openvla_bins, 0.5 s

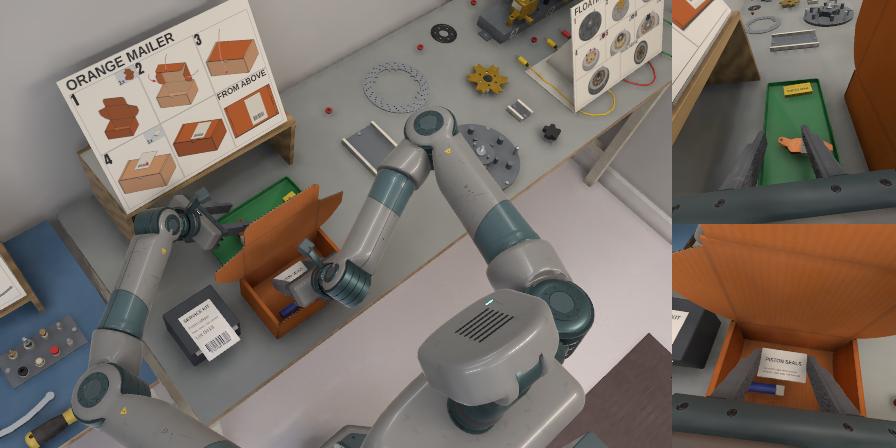R -94 109 1419, -44 1 90, 77 -51 38, 72. L -228 -16 1494, 45 -8 89, 71 63 -30, 56. Base. Camera 1360, 9 -51 -86

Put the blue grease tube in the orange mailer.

120 142 162 128 128 128 124 128 128 128 128 128 128 111 128 128 128
